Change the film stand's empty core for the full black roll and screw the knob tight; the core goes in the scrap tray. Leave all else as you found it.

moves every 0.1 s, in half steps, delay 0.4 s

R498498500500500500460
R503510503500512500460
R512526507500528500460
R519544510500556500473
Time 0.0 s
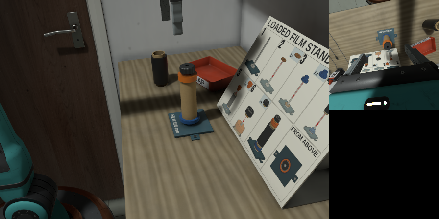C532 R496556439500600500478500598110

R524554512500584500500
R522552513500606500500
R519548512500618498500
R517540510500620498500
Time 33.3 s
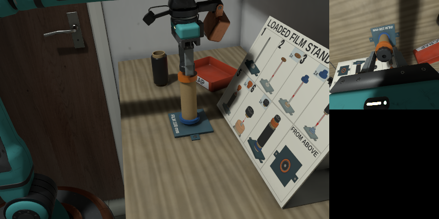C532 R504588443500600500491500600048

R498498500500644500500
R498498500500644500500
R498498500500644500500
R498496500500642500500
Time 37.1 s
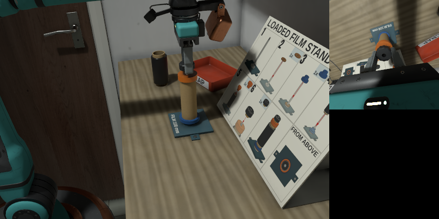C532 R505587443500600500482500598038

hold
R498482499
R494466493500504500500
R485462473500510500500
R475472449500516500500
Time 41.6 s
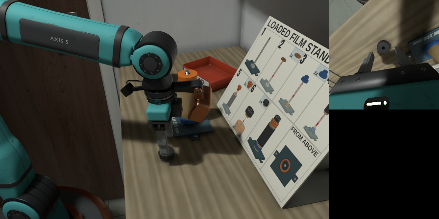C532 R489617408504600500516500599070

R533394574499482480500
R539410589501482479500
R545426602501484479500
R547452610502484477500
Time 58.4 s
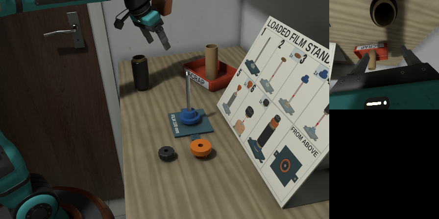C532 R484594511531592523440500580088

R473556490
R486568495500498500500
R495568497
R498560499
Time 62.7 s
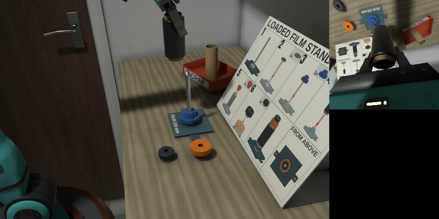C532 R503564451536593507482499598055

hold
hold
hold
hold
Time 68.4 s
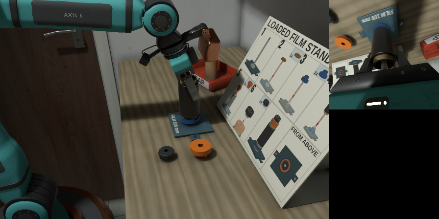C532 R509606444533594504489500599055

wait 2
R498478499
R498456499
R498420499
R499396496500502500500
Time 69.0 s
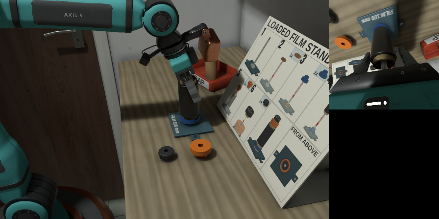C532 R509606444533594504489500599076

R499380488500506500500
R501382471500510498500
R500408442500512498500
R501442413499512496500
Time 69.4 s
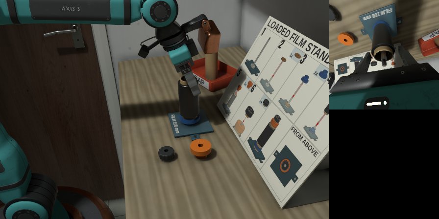C532 R509598444533594504489500599076

R502492394501514496500
R502532386501514496500
R501568392499516496500
R502592402499516496500
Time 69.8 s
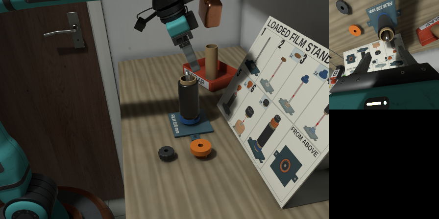C532 R509580438534594502494500600076

R500608419497516497500
R500618434499516496500
R500622451497514497500
R499618465499514496500
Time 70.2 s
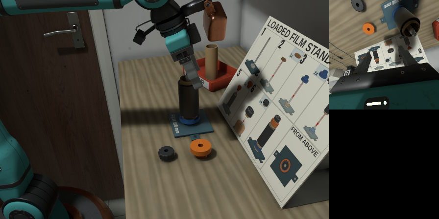C532 R510586420536593500502499600076

R499600480497512497500
R498574490
R497542497500504498500
R498518499500502498500
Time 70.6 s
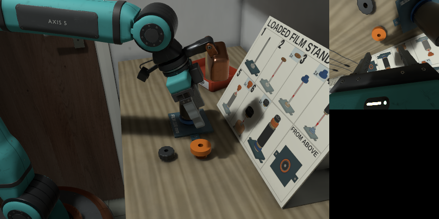C532 R510605409537593496511499599076

hold
hold
hold
R494512501
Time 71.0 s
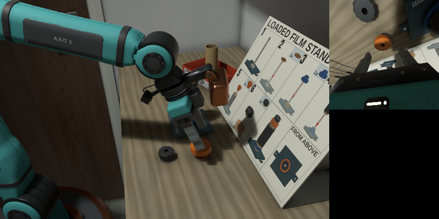C532 R510617407538592494515500599076

R492526500
R492538500
R494538500
R496536499
R498528500
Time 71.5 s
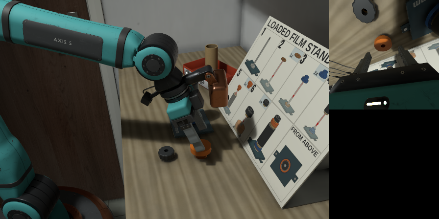C532 R510618407539592494516500599076

R498518500
hold
hold
R498498500500500500460
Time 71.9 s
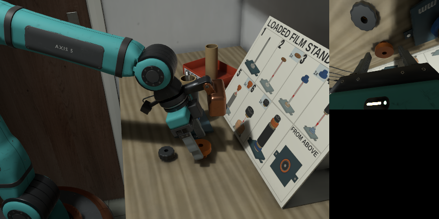C532 R509624407539592494516500599076

hold
hold
hold
hold
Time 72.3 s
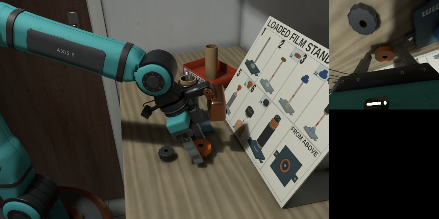C532 R509627407539592494516500599076

hold
R498478500
R498456500
R497422505500494500500
R495398512500490500500
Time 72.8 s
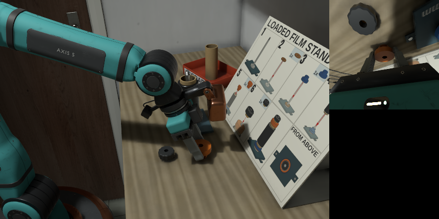C532 R509627407538592494516500599051

R496380524500486500500
R494374534500486500500
R492376550500484500500
R491380560500484500500
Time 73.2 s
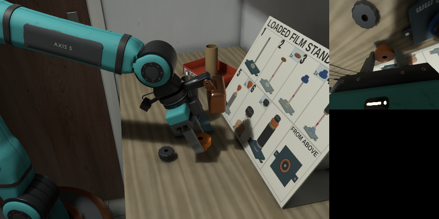C532 R509619408538592494514500599051

R488386573500484500500
R488394583502484500500
R485406595502484500500
R485422603502484500500
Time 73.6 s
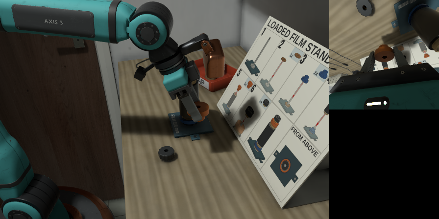C532 R508599414539592497506500600051

R485448601500486500500
R486474592500488500500
R489504569502490500500
R493522545
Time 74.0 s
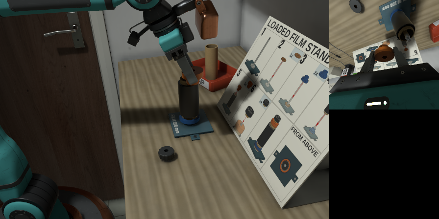C532 R507582428539592501497500600051

R495524522502496500500
hold
hold
R498498500
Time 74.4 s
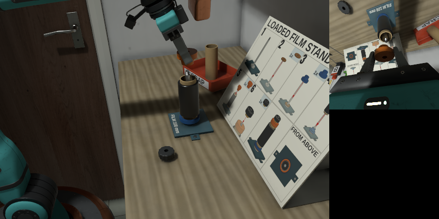C532 R505578442539592503490501600051

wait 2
R498504500
R500512500
R500518498
R500518498
R498518499
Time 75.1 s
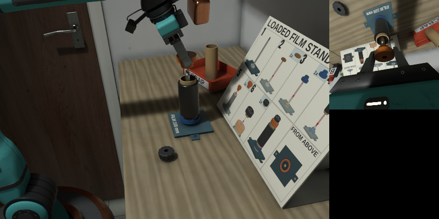C532 R504581444539592504489500599051

R496520501
R496524501
R498528500
R498530499
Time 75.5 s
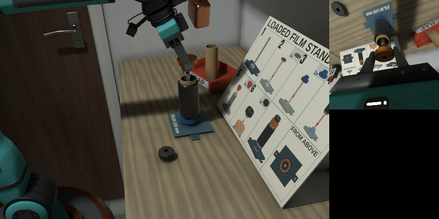C532 R505584444539592504489500599051

R498532500
R498530500
R498526500
R498518500
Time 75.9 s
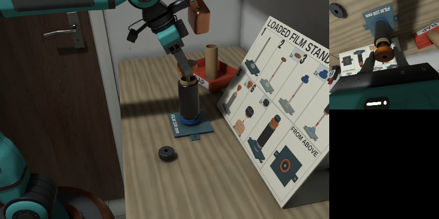C532 R505588444539592504489500599051

hold
hold
hold
R498500500500500500519
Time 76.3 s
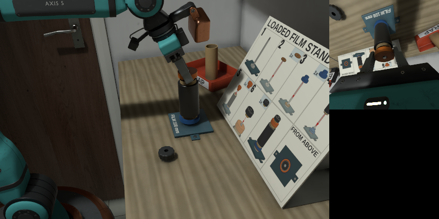C532 R505593444539592504489500599051

hold
hold
hold
hold
hold
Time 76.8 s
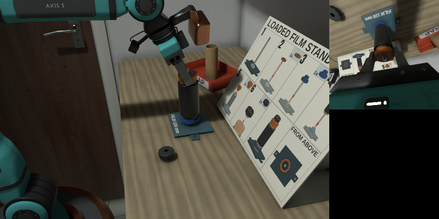C532 R505594444539592504489500599057

R498476499
R497454497
R495432489500500502500
R488426476499502504493
R476442446500504506500
R464470414498506509500
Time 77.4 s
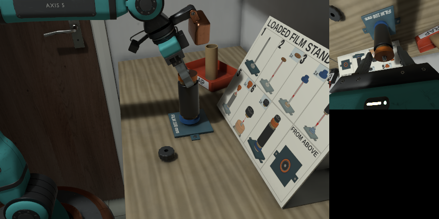C532 R505593444539592504489500599070

R454506392499508511500
R450538387498512515500
R452568393499516519500
R454588400500518523500
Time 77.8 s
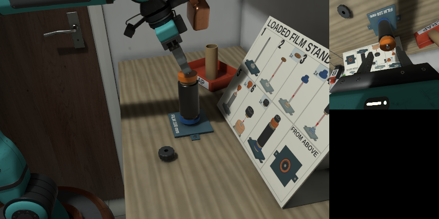C532 R503583439537593504490500600063

R459604413499520527500
R463614429499522529500
R470622448500524533500
R474620463502524532500
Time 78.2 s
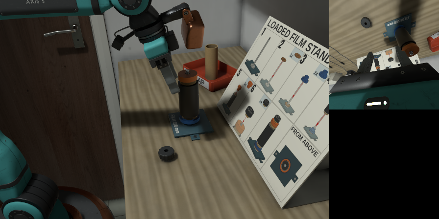C532 R495589421529596501497499600063

R482600478501522529500
R487576489502516522500
R493544498502510514500
hold
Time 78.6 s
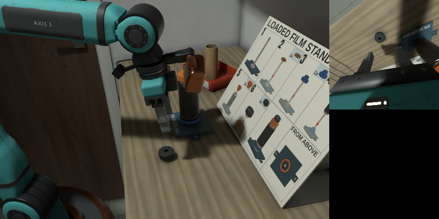C532 R489608409513599499510499600063

hold
hold
hold
R498512500500502500500
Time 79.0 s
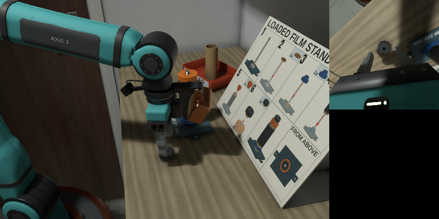C532 R488620407501600500518500598063

R498526499
R496536499500504500500
R498536500
R498532500
R498528500
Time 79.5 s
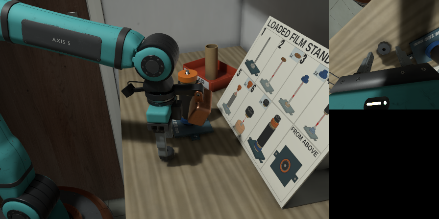C532 R488621407500600500519500598063

R498518500
hold
hold
R498498500500500500460
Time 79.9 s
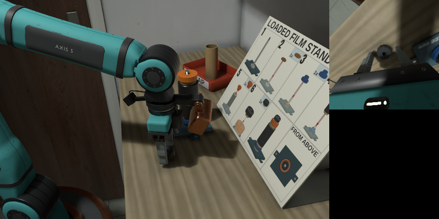C532 R488628407500600500521500598063

hold
hold
hold
hold
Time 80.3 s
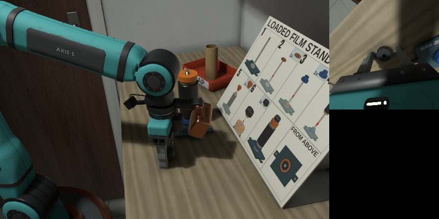C532 R488630407500600500521500598062

hold
R498478500500498500500
R498454500500494500500
R501422506500482498500
R503398512500470498500
R508384523500462500500
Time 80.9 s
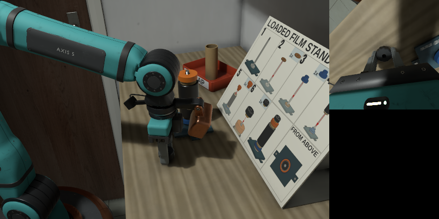C532 R488630407500600500521500598038

R513378534500458500500
R520382546500456502500
R525388558500454500500
R530396571500454500500
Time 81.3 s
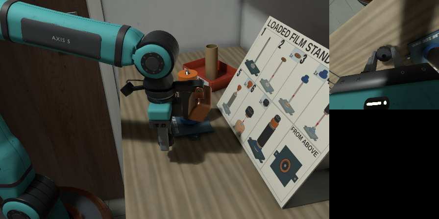C532 R488617408500600500510500600038

R535404582500454500500
R540416591500454500500
R543430596502456501500
R544450598502458501500
